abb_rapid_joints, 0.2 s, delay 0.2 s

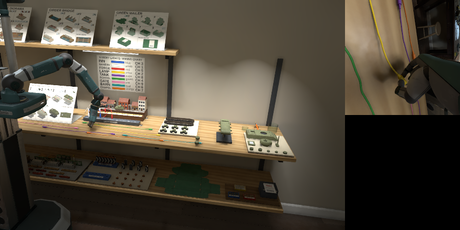R joints -51 65 83 57 113, 334 382 27, -51 25 -82, 24 -88 -41, 2, tips 17 35 106, 19 58 107, 6 44 66. Torso joints 787. Base. Camera 1208 -1369 822, -13 93 -35, 99 15 4
MoveAbsJ [-51.3,64.8,83.0,57.3,113.3], vmax, fine, tool0;
g_MoveTo 1.6;
Set_thumb [17.3,34.6,106.0];
Set_index [18.7,58.0,107.4];
Set_middle [6.3,44.4,66.3];
Set_torso [787.4];
Set_base [0.0,0.0,0.0];

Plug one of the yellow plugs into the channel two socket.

MoveAbsJ [-50.7,60.2,91.5,41.1,86.6], vmax, fine, tool0;
g_MoveTo 0.0;
Set_thumb [18.3,38.6,104.0];
Set_index [19.7,52.9,105.3];
Set_middle [6.3,44.2,64.3];
Set_base [-0.1,0.0,0.0];
